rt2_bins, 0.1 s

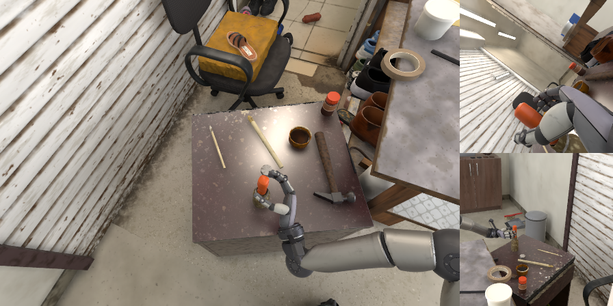R 593 1 161, 80 52 30, 54 -84 0, 60, tips 12 3 105, 18 75 105, 3 76 105, -10 75 102. Camera 412 122 768, 44 -10 -89, -35 -93 -7

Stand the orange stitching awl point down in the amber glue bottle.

0 128 128 128 128 128 128 59 128 128 128 128 128 128 128 128 128 128 128 128
